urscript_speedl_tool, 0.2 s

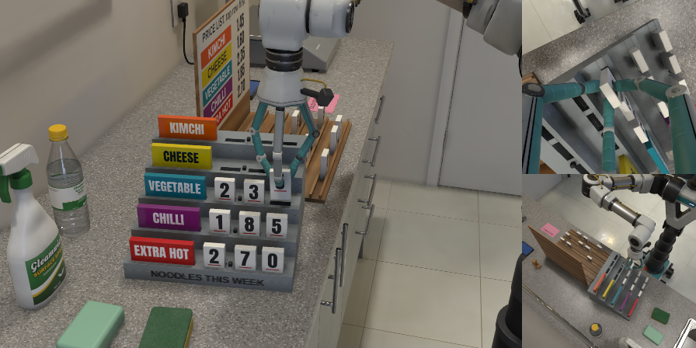R 33 578 1006, -1 100 -1, -93 -2 -38, 16, tips 0 -15 197, 12 6 198, -13 7 199. Base. Camera 728, 0 49 87, 100 0 0

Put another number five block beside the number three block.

speedl(in_tool([-0.001, 0.001, 0.014, -0.03, -0.07, -0.03]), a=5)
rq_move(252)
set_thumb([0.000, 0.000, 0.000])
set_index([0.000, 0.000, 0.000])
set_middle([0.000, 0.000, 0.000])
set_base([0.000, 0.000, 0.00])
